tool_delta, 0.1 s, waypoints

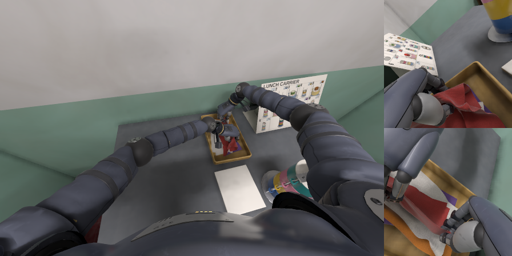R 206 626 508, 24 97 4, -96 25 -14, 0, tips 14 39 125, 20 53 126, 4 50 126, -12 47 122, -27 49 110. L 223 626 357, 24 97 3, -96 24 -14, 0, tips 16 -45 122, 21 -58 125, 4 -57 125, -12 -53 122, -28 -55 109. Base. Head -9 54. Camera 685, 0 81 58, 100 0 0

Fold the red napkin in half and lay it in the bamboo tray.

R500500499500500500500t503521492i500488496m500494497r500500500l500500500 L500500500500500501500t499504501i500502499m500498500r500495500l500494500 B500500500 E500499
